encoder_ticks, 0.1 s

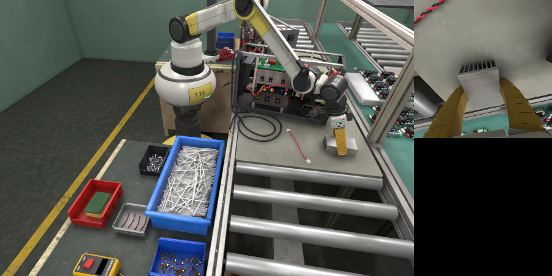R joints -13 67 129 10 70 152, 799 228 187, 29 24 -93, -64 77 0, 68. Torso joints 79. Camera 1092 -633 824, -63 45 -63, 58 81 0
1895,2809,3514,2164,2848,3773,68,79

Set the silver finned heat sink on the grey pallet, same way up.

1896,2811,3511,2166,2852,3774,98,79
